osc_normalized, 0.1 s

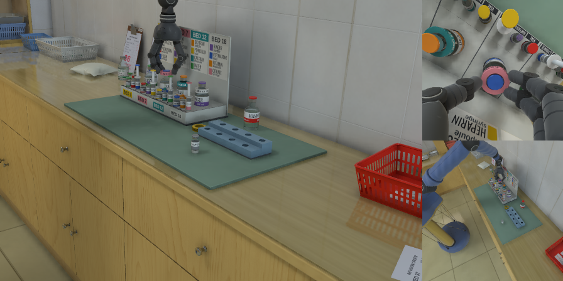R 676 -694 144, 1 0 -100, 21 98 0, 37, tips 0 -28 177, 15 34 178, -15 29 178. Base. Camera -1157 -1157 544, 93 14 -34, 17 -99 4

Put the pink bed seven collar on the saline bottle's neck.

[0.001, -0.004, -0.036, 0.000, 0.000, 0.000, 0.70, 0.000, 0.000, 0.000, 0.000, 0.000, 0.000, 0.000, 0.000, 0.000, 0.000, 0.000, 0.000]
